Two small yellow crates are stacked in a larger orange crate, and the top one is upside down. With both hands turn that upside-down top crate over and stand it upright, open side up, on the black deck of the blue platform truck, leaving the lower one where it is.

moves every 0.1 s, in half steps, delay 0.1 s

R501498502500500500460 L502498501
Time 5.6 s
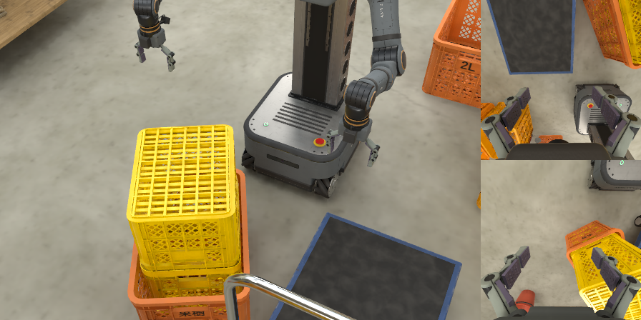C547 R416778624500600500588500453106e436726703 L565781514500600500412500547106e599750583

R496490491495492503460 L491494502500498506500
R487478472488478507460 L474486505501492517500
R476464445478462512500 L452476507505488528500
R468454422470450517460 L435466511506482539500
R463446411466442519460 L425458514509480544500
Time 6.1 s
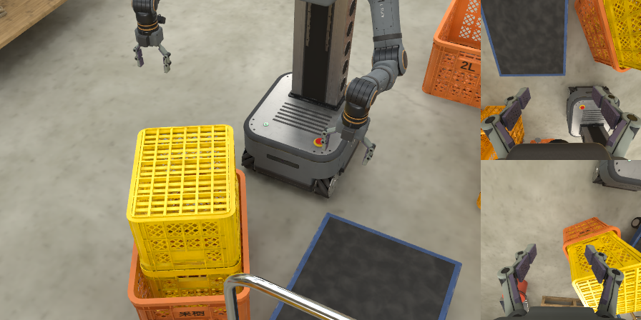C547 R414774618496600492594501467081e435726701 L559778515489599501410490543106e600749582

R460442404463438521460 L422452518512478545500
R460440404462436523460 L422448520515480544500
R463440402461438522460 L420444519517480544500
R466440405460438524460 L420442519517480544500
R468440408460440524469 L422440520519480545500
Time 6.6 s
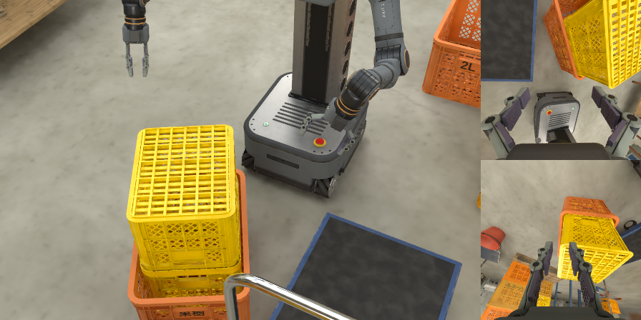C547 R405762596493592462598513512024e435730693 L541768518457590506413457526106e601748581

R470438408459440526500 L424438520519480543500
R471438409459440528500 L424438520519482543500
R473438410458442530500 L421436522519482543500
R477438413456442529500 L421436522521482545500
R478438415456444529500 L423434522521480545500
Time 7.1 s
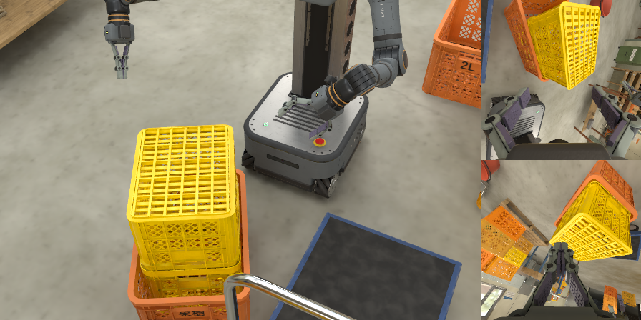C547 R398749576501576435579540547000e435733682 L524754522430571509429430506106e600749581

R480438416454444531500 L426434521523480546500
R482438416453448533500 L426434521523480546500
R484436417453450533500 L428432519523480546500
R488436418453452535500 L428432519523480546500
R491436421451452534500 L432430520522480548500
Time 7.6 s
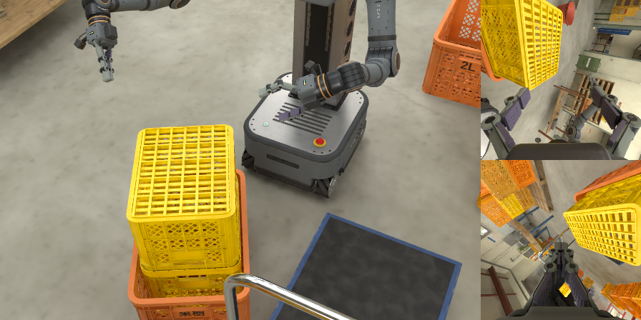C547 R394736557519552417543572554000e435732664 L507740526410543505457411483106e595752585

R494436424449454535500 L433430519522480548500
R500436427448458537500 L434430519524480548500
R505440437451464534500 L443436517521482543500
R509450453461474529500 L454446514519486536500
R510466472474484518500 L473464509512492524500
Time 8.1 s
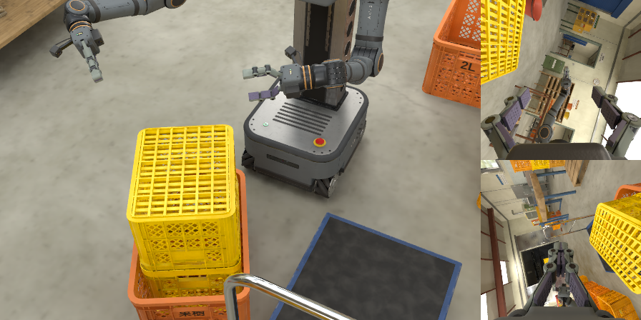C547 R393723541538526411506595530000e435719643 L492726530401509496493407464106e585757594

R508482488487492509500 L488480505
L499494504501498504500
hold
hold
L502498501
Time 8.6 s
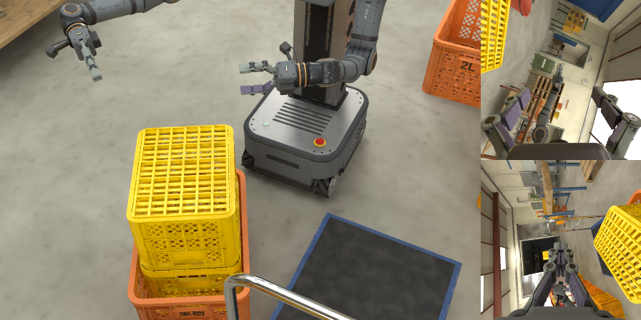C547 R393720538542520411499597522000e435711638 L489722531400502493501408460106e581758598

hold
R505496504
R507494504
R507494506
L504496501
hold
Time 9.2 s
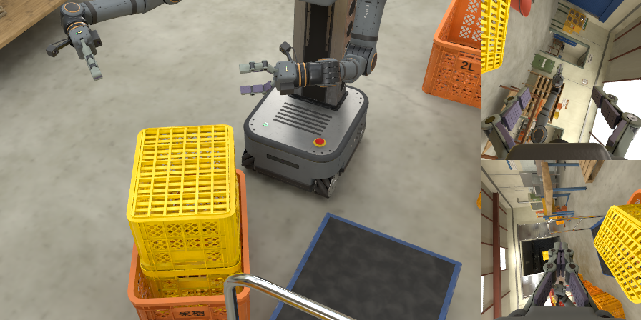C547 R394719538541521411499597522000e435712638 L489722531400502493501408460106e581758598

hold
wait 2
R504500501 L501502502
R504506501e501508498 L501508502e499508498
R504514501e501516498 L502516501e499516498
R504522501e501526498 L502522501e497524495
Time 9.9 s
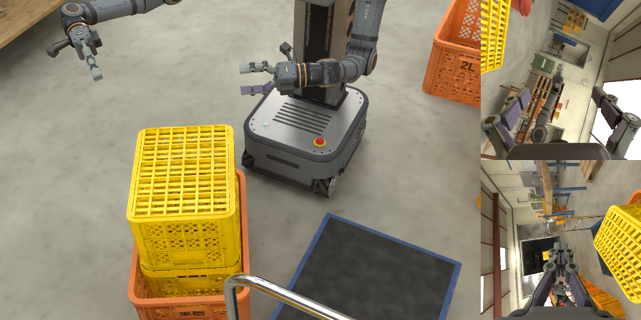C547 R394720539541521411499597522000e435713638 L489723531400502493501408460106e581758599

R504528501e501530498 L502528501e499530496
R503536503e501538498 L502538501e499538498
R503544503e501544498 L502546501e499546498
R503550503e501548498 L502552501e499550498
R504556501e501550496 L502558501e500552500
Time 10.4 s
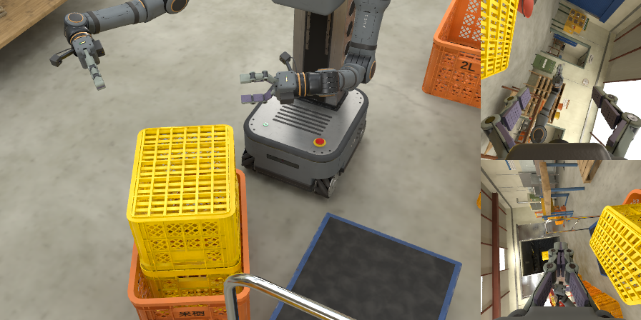C547 R394729539541521411500597522000e435721639 L489732531400502493501408460106e581766598

R504560501e501550496 L502562501e501552502
R504556501e501550496 L502556501e500552500
R502552501e501550498 L502552501e498552499
R504550501e501552498 L501550502e499552498
R503550503e501550498 L501552502e499552498
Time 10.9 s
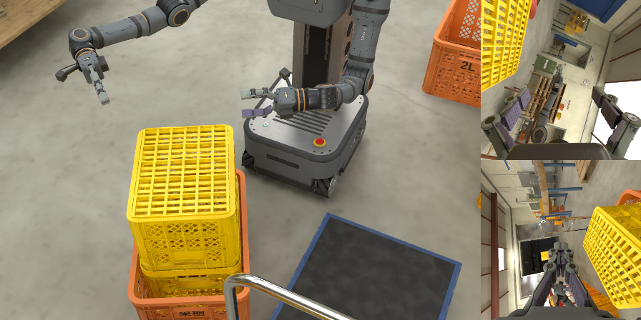C547 R394742539541521411500597522000e435733638 L489745531400501493501408460106e582778599

R503550503e501550498 L502552501e499550498
R501550502e501548498 L502550501e501550498
R502548501e501548498 L502548501e499550498
R504548501e501550498 L502548501e499550498
R504546501e501550498 L502548501e499550498
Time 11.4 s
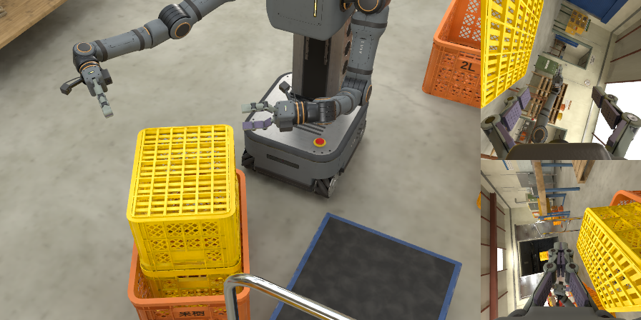C547 R394754539541521411500597522000e435744638 L489757531400502493501408460106e582790599

R504548501e501550498 L502550501e499550498
R501550502e501548498 L502552501e500552500
R502550501e501550498 L502550501e499550498
R502552501e501550498 L502552501e500552500
R504548501e501550498 L502550501e499552498
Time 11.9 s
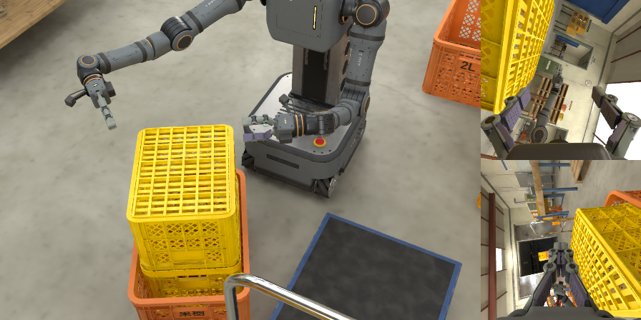C547 R394766539541521411500597522000e435756638 L489769531400501493501408460106e582802599

R503550503e501552498 L501552502e500552500
R503548503e501552498 L501550502e499550498
R501548502e501550498 L501548502e499550498
R502548501e501550498 L502548501e499550498
R502550501e501550498 L502550501e499550498
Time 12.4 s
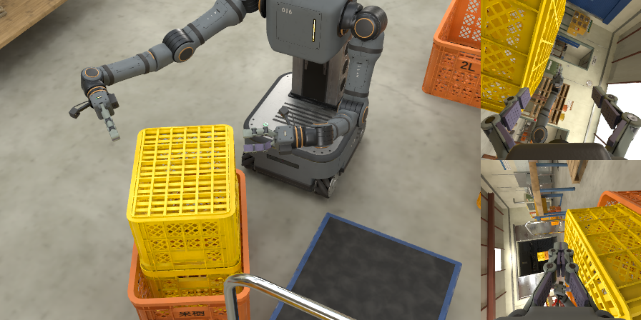C547 R394777539541521411500597522000e435768638 L489780531400502493501408460106e581813599

R504550501e501550498 L502550501e499550498
R504550501e501550498 L502550501e501550498
R504548501e501550498 L502550501e501550498
R502550501e501550498 L502552501e499550498
R502548501e501550498 L500550500e499552498
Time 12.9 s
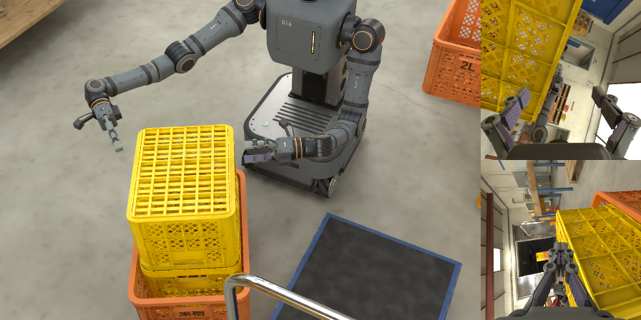C547 R394789539541521411500597522000e435780638 L489792531400502493501408460106e582825599

R502550501e501552498 L500552500e499552498
R501548502e501552498 L502548501e499552498
R501552502e501552498 L502552501e500552500
R501550502e501552498 L502550501e500552500
R502550501e501552498 L502552501e500552500
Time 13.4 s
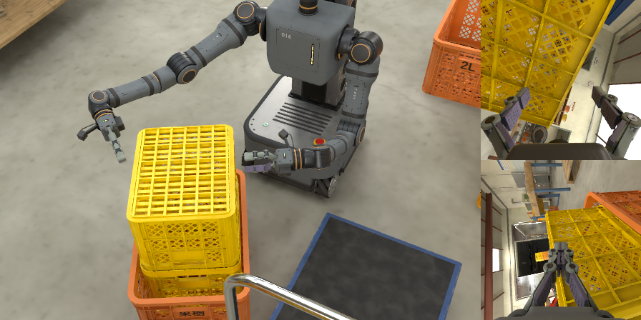C547 R394801539541521411500597522000e435792638 L489804531400502493501408460106e581837599

R502550501e501552498 L502552501e500552500
R502548501e501552498 L502550501e500552500
R502548501e501552498 L500550500e499552498
R502544501e500552500 L500544500e497552497
R502538501e500550500 L499538502e497550495
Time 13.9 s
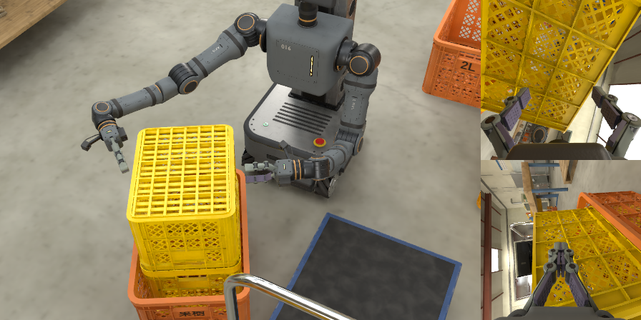C547 R394813539541521411500597522000e435803638 L489816531400502493501408460106e581849599

R504530501e500540500 L501530502e499540496
R501520502e500528500 L502522501e501528498
R501514502 L502514501e501514498
L502508501
hold
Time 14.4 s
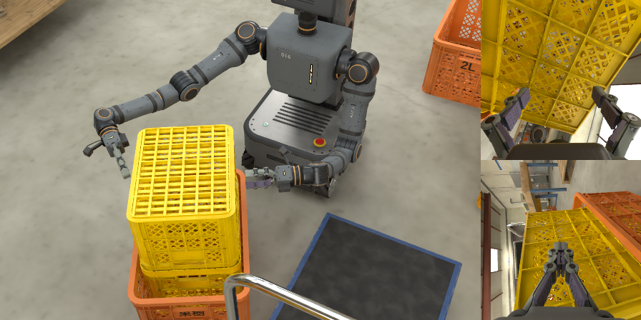C547 R394819539541521411500597522000e435812638 L489821531400502493501408460106e581857598

hold
hold
R511500489 L491500489
R521502477499502502500 L480502476
R530504467 L472504467
R529504469 L472504467
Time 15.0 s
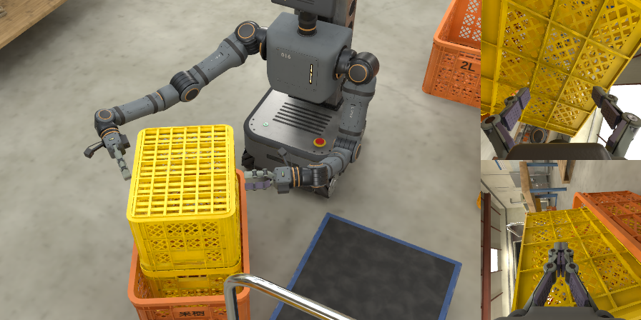C547 R395819537541521411499597522000e436812637 L488822529400501493501408460106e580857597

R531502478 L469502479502500501500
R532500488 L467498491
R530500496 L467498499
R526496497 L473496501
R528484495 L475484501
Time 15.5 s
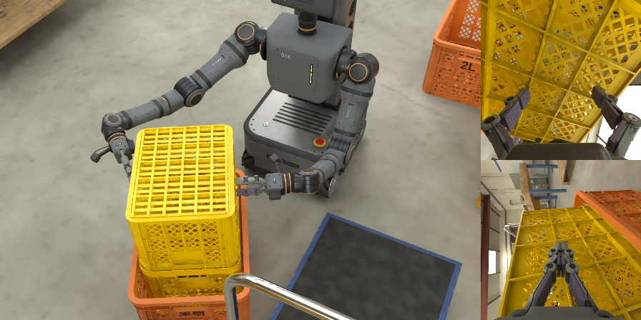C547 R400820533539521410499597523000e438818637 L482823525400501494501409459106e574854594

R531466494 L475464501
R531434494 L477434502
R533410495499490498500 L479410502
R533426493 L479426502
R533456493
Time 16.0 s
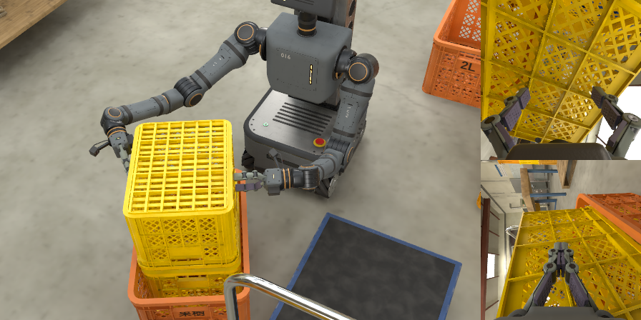C547 R400813533536523410499597524000e438818638 L481815524400502494500409459106e572852591

hold
hold
hold
R534480503495490496500 L479476500489504501500
R536468514493492496500 L480462497479508502500
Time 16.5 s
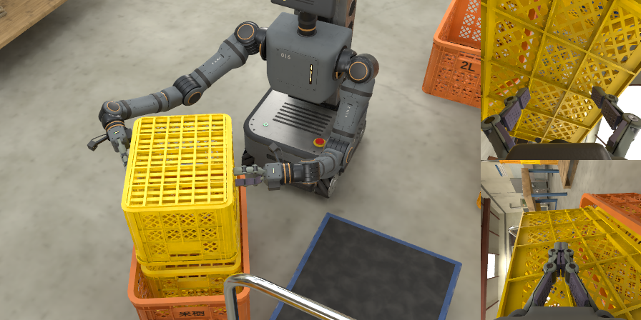C547 R400808533536523410499597524000e437816637 L481811524400502494501409459106e571851589

R539454525491492495500 L483444495466512501500
R540446528491492495500 L482434497460512503500
R542444526491492495500 L482432499455512504500
R541446524491494495500 L481434501455510506500
R542452520493494496500 L482440503454510508500
